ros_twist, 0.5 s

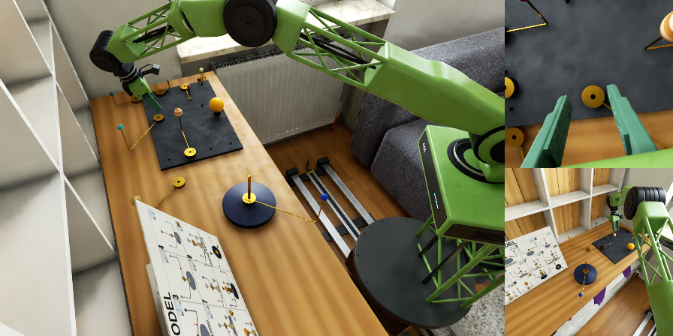R 1073 -115 77, -30 -23 -93, -61 79 0, 45. Base. Camera 573 723 786, 12 -65 -75, -98 -19 1

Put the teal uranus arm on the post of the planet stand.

twist: {linear: {x: 0.000, y: 0.000, z: -0.106}, angular: {x: 0.00, y: 0.00, z: 0.00}}
gripper: {position: 0.045}
cmd_vel: {linear: {x: 0.000, y: 0.000}, angular: {z: 0.000}}
